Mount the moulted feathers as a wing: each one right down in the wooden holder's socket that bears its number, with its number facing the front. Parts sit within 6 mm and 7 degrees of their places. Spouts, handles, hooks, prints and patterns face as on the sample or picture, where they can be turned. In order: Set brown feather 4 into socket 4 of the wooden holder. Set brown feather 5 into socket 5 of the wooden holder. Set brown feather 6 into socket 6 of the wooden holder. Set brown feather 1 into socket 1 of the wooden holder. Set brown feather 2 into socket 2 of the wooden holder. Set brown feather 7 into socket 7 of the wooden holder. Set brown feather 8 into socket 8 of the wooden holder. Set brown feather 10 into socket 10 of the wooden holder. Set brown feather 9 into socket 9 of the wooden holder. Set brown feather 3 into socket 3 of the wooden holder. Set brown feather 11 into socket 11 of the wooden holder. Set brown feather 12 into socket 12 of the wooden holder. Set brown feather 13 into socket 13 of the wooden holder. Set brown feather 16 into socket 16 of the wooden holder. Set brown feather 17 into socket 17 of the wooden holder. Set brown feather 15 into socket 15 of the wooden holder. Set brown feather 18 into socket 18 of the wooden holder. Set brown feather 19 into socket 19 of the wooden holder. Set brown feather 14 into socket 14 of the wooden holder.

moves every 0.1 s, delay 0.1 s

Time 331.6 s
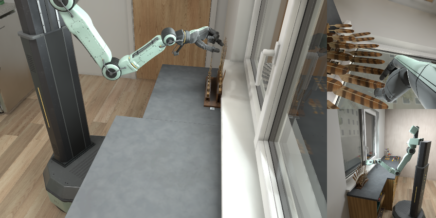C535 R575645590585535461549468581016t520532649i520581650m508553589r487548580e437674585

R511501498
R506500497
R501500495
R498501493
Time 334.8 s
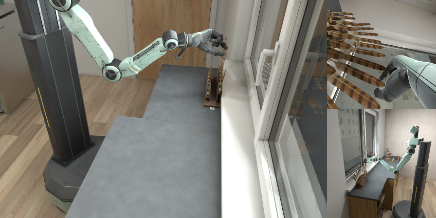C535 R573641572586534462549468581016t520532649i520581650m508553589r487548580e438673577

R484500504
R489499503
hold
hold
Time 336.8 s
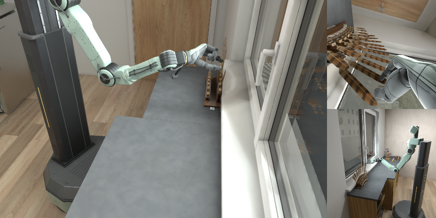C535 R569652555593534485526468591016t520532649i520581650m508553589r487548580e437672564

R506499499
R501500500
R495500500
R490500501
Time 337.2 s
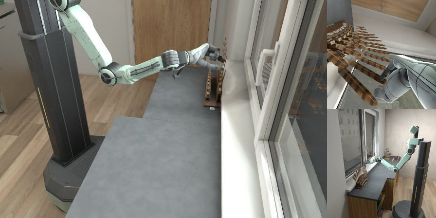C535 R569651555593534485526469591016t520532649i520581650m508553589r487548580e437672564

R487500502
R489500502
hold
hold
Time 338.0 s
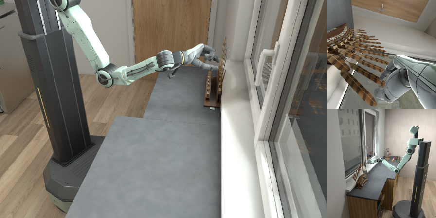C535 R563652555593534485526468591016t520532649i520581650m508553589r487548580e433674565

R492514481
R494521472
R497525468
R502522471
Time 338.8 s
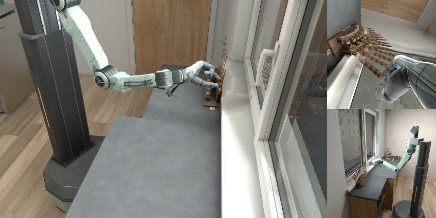C535 R564665537593534485526468591016t520532649i520581650m508553589r487548580e433672558

R514500498
R512500499
R509500499
R506497502
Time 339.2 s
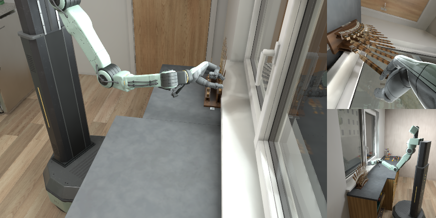C535 R570665536593534485526468591016t520532649i520581650m508553589r487548580e437669557

R502496505
R501495506
R500496505
R497498503
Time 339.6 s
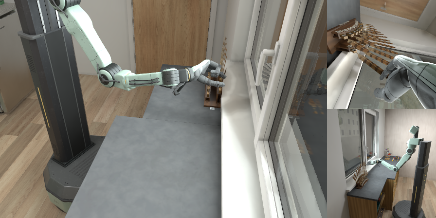C535 R570663539593534485526468591016t520532649i520581650m508553589r487548580e438669558

R492500501
R487501500
R484500501
R489500501
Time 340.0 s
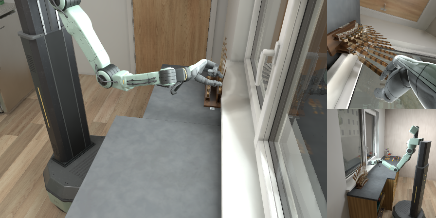C535 R565664539593534485526468591016t520532649i520581650m508553589r487548580e434672559

hold
hold
hold
R495500501t500498500i500502500
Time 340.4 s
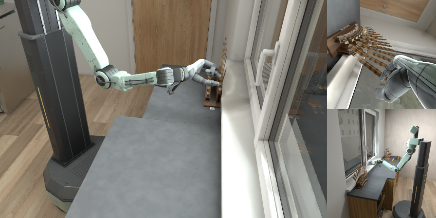C535 R564664539593534485526468591016t520532649i520581650m508553589r487548580e433672559

R488500502t499495500i499505500
R478500503
R468500505t500497500
R458500507
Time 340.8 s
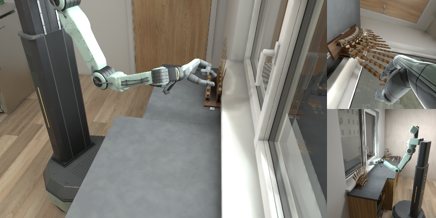C535 R555664540593534485526469591023t519527649i520585650m508553589r487548580e426676562

R452500508
R456500508
R464500506
R476500504
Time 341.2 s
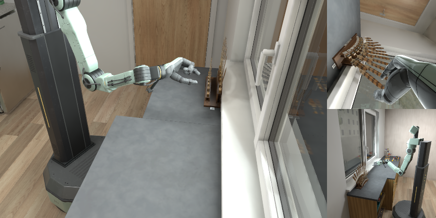C535 R536664544593534485526469591023t519527649i520586650m508553589r487548580e412682568

R486500502
R494500501
hold
hold
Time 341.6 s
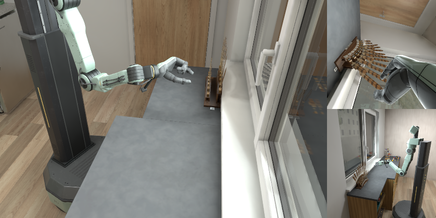C535 R532664544593534485526468591023t519527649i520586650m508553589r487548580e409683570

hold
hold
hold
hold
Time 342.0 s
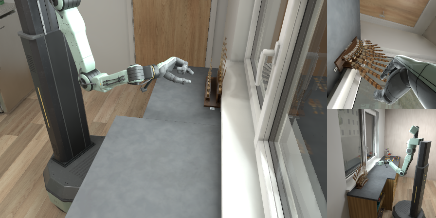C535 R532664544593534485526468591023t519527649i520586650m508553589r487548580e409683570

hold
hold
hold
hold
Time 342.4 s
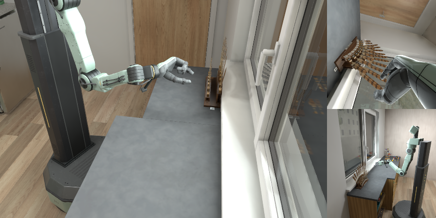C535 R532664544593534485526468591023t519527649i520586650m508553589r487548580e409683570

done
